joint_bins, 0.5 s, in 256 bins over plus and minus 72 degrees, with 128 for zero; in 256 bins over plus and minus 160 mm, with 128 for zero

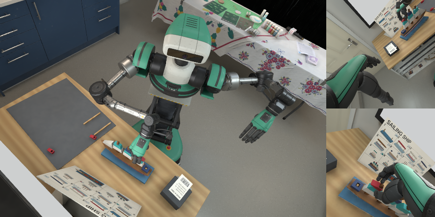R joints 80 30 -70 109 41 -99 79, 525 -48 185, 3 2 -100, 98 -21 2, 26, tips 14 26 125, 24 67 125, 6 68 126, -10 41 60, -22 40 54. L joints 92 118 -50 120 124 -84 -18, 297 412 364, 0 0 -100, -87 49 1, 96, tips 15 12 123, 21 -106 124, 4 -106 125, -13 -107 122, -28 -104 102. Torso joints 245. Base. Camera 894 -8 1146, -59 -1 -81, -25 95 17

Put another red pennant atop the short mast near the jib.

131 128 132 127 132 125 125 71 128 128 128 128 128 128 128 128 128 128 128 130 128 128 130 128 128 128 128 128 128 128 255 128 128 128 128 128 128 128 128 128 128 128 128 128 128 128 128 128 128 128
